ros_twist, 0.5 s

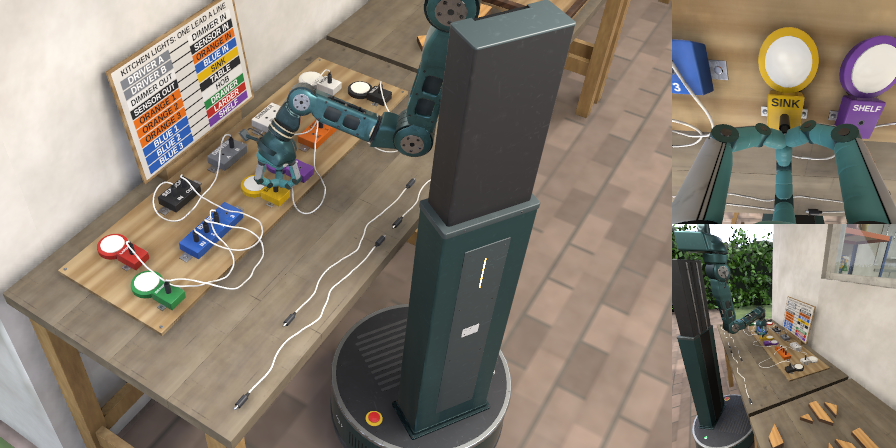R 248 322 61, 0 0 -100, 11 -99 0, 0, tips 0 -5 135, 8 4 135, -7 4 136. Base. Camera -1083 772 1346, 64 -29 -71, -41 -91 1

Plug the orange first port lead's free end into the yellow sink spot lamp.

twist: {linear: {x: 0.003, y: -0.002, z: 0.029}, angular: {x: 0.00, y: 0.00, z: 0.02}}
gripper: {position: 0.028}
thumb: {thumb_x: 0.000, thumb_y: -0.032, thumb_z: 0.010}
index: {index_x: 0.039, index_y: 0.022, index_z: 0.018}
middle: {middle_x: -0.033, middle_y: 0.020, middle_z: 0.016}
cmd_vel: {linear: {x: 0.000, y: 0.000}, angular: {z: 0.000}}
